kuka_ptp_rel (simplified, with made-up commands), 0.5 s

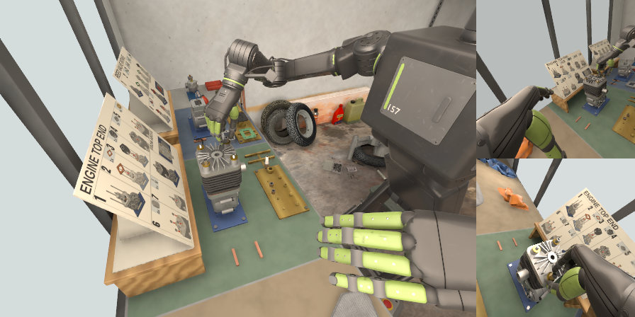R joints 59 48 -41 110 66 -84 17, 500 -193 257, 0 0 -100, 86 52 0, 10, tips 16 29 124, 15 65 126, 6 43 74, -10 40 66, -21 39 60. L joints 81 87 -65 123 112 -47 15, 410 231 358, 4 -51 -86, -88 38 -27, 96, tips 8 30 114, 22 -117 119, 4 -118 124, -14 -119 117, -38 -123 85. Torso joints 461. Base. Camera 610 320 623, -20 -73 -65, -95 30 -4

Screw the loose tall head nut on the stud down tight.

R: PTP_REL {A1 1.84, A2 -2.41, A3 1.32, A4 -12.40, A5 18.91, A6 -1.31, A7 -36.45}
R: GRIP(9.5)
